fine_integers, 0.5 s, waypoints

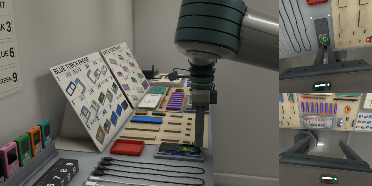R 451 -434 234, 0 0 -100, 0 -100 0, 128. L 446 165 44, 0 -1 -100, 10 -99 1, 15. Base. Camera 357 997 412, 30 -92 -26, -95 -31 -1
45087,-43418,23384,-31396,-7,29,12800,44617,16463,4371,31318,1603,51,1463,0,0,0

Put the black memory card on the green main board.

45120,-43481,23343,-31389,-6,37,12800,44622,16705,3403,31363,1619,42,1317,1,-7,-2
